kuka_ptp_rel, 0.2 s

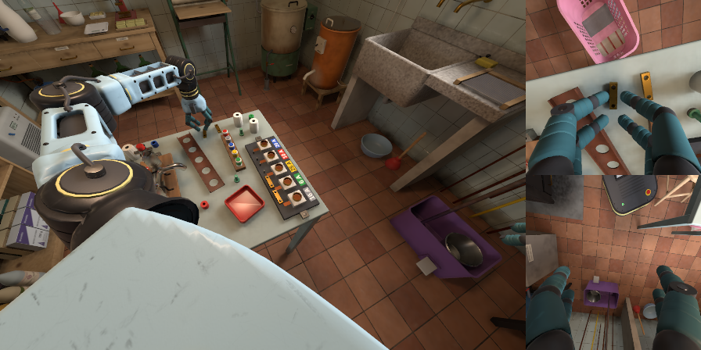R joints 112 77 -90 117 104 -106 -25, 388 -320 255, 0 0 -100, 38 93 0, 112, tips 19 -66 131, 19 66 131, -19 66 131, -19 -66 131. L joints 67 81 -78 72 -90 80 -53, 431 575 50, -1 0 -100, 72 -69 0, 14, tips 19 16 130, 19 -14 129, -19 -14 129, -19 14 129. Torso joints 712. Base. Head 35 57. Camera 110 41 549, 44 31 -84, 57 -82 0

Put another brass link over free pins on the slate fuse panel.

L: GRIP(21.8)
